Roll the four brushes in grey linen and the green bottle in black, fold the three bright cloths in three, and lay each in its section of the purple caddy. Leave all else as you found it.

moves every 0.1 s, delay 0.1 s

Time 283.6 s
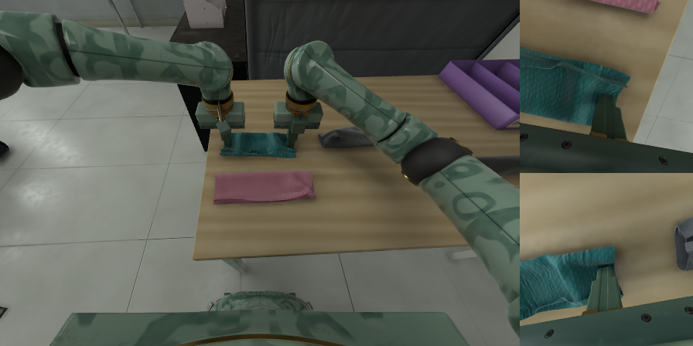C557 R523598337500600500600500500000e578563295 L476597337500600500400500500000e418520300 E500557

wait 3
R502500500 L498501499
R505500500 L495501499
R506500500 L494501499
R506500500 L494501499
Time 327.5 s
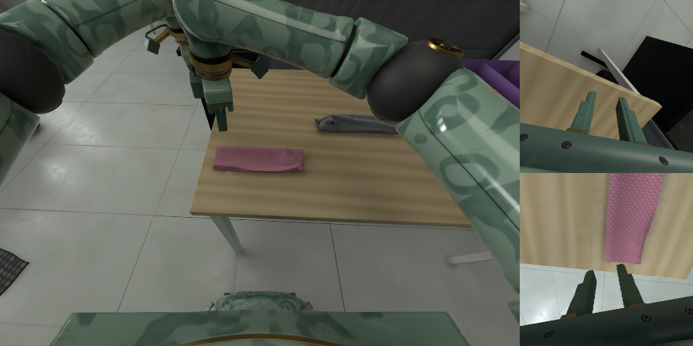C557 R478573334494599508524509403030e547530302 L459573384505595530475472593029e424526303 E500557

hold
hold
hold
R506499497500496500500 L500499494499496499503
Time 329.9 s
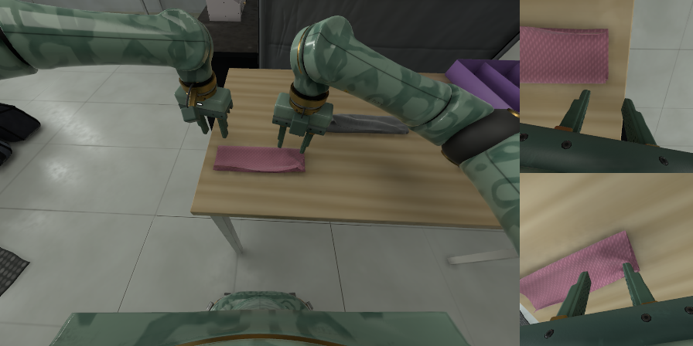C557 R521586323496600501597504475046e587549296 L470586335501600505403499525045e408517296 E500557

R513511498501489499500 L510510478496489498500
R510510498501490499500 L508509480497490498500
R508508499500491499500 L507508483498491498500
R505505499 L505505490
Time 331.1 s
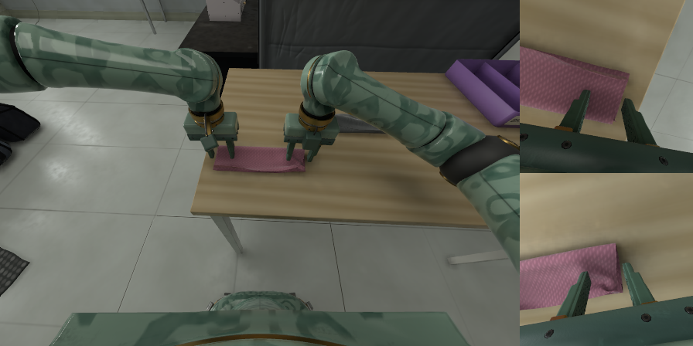C557 R527596322497600500600503496046e591558292 L473595324503600500400503505045e408519297 E500557

R500505499 L499506500
R500503499 L500503500
R500502500 L500502499
R500502500500501500496 L500503499500500500496
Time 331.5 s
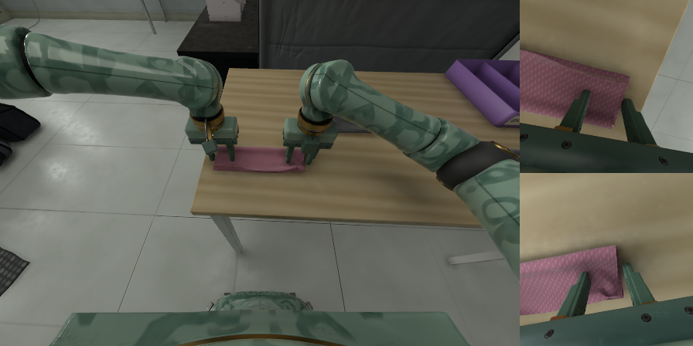C557 R527598322497600500600503496046e591561291 L473598324503600500400503505045e408521297 E500557

R499502500
R498502500500500500495 L501503500500500500495
R497502500 L502503499
R497502500500500500495 L501503499500500501496
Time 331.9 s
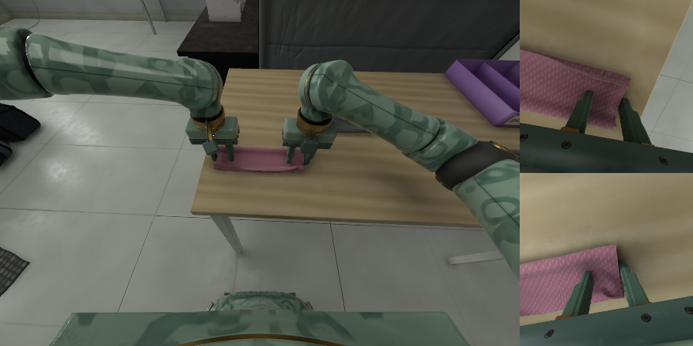C557 R526599322497600500600503495038e591561291 L474598324504600500400504505037e408521297 E500557

R497502500 L502503500
R498502500500500500497 L501503500499500501496
R497502500 L502503499
R497502500500500499495 L502503499500500501496
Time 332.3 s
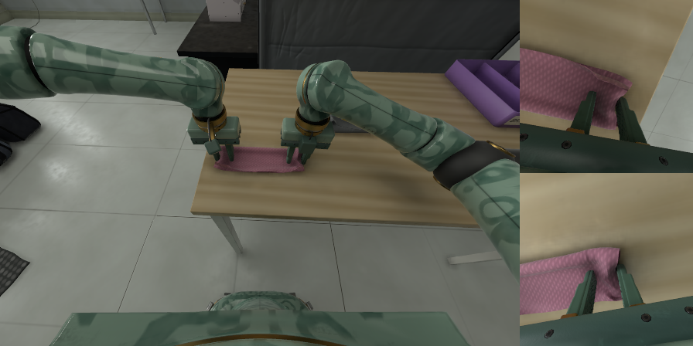C557 R525599322496600500600504495030e590561292 L474598324504600500400504505029e409521298 E500557

L502503499
R498502500500500500496 L502503499500500501495
R497502500 L503503499
R498502499499500499494 L502503499500500500494
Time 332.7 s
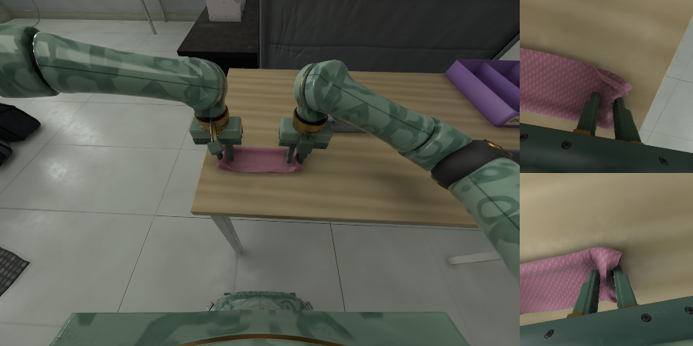C557 R524598322496600501600504495020e589561292 L476598324503600500400503505020e410521298 E500557

R497502499 L503503500
R497503500500500500496 L502503500499500501496
R497503500 L502503499
R498503499500500500494 L503503499500500500494
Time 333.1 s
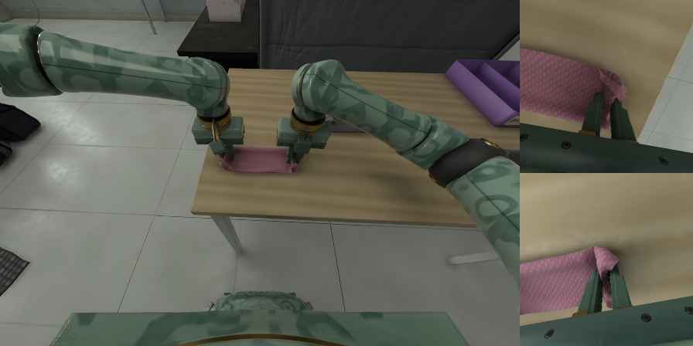C557 R523598322497600501600503495012e588560293 L477598324503600500400503505013e411521299 E500557

R497503499499500500494 L503504499500500500494
R497503500499500500495 L503504499
R498503500500500500495
hold
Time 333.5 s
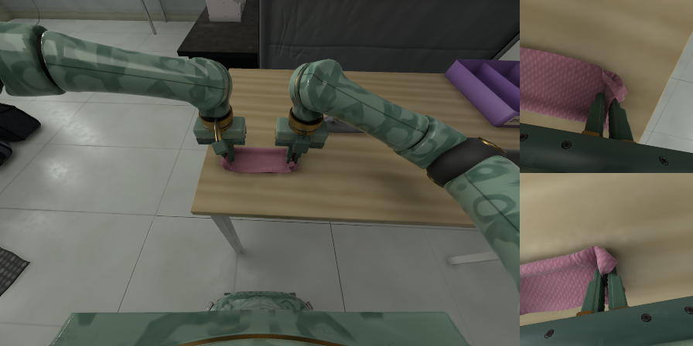C557 R522598322497600500600503495006e587560293 L477598324503600500400503505008e412521299 E500557

L501504500
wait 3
R499501499 L501502499
R499498499 L501499499
R499494499 L501495500
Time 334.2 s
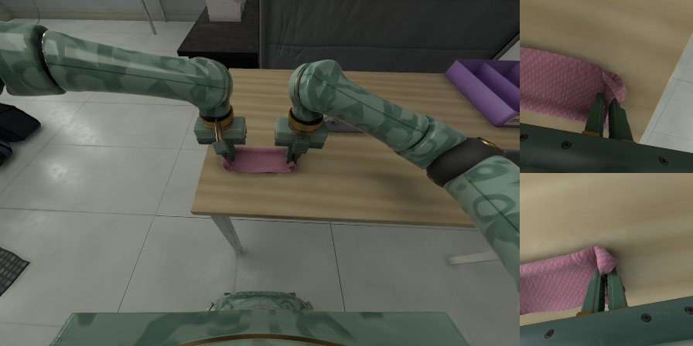C557 R522598322497600501600503495006e587560293 L478597324503600500400503505008e412520299 E500557

R500489500 L501490500
R500483501e498490504 L501483501
R500478503 L500477503
R500469506 L500469506
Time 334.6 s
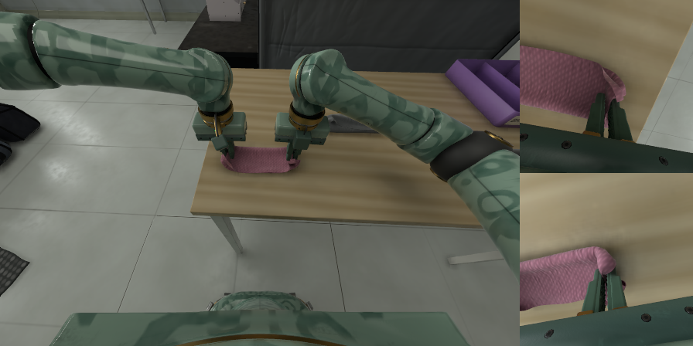C557 R522594322497600501600503495005e587557294 L478593324503600500400503505007e412518298 E500557

R500461508 L500461509
R500454510 L500454511
R500453511500499500500 L501452511
R500469507 L501469507
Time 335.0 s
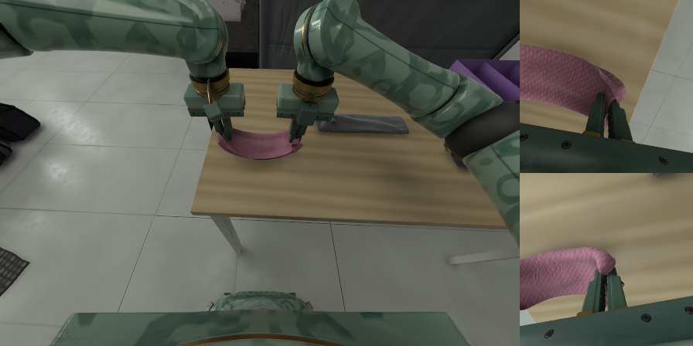C557 R522578326497600500600503495005e586544298 L478577328503600500400503505007e413509296 E500557

hold
L500500500500500500500
hold
hold
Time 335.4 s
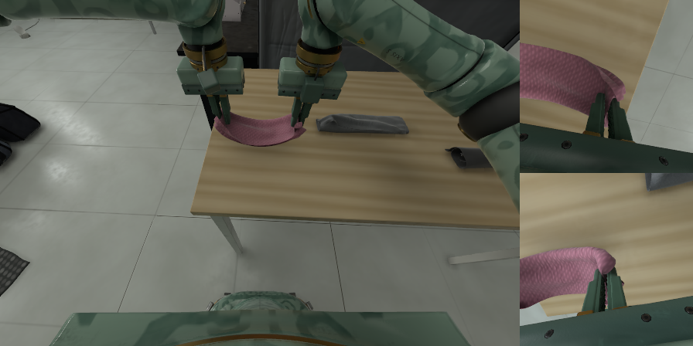C557 R522570328497600500600503495005e585537298 L478569330503600500400503505007e414506295 E500557

hold
B501498499
B502495499
B502492498
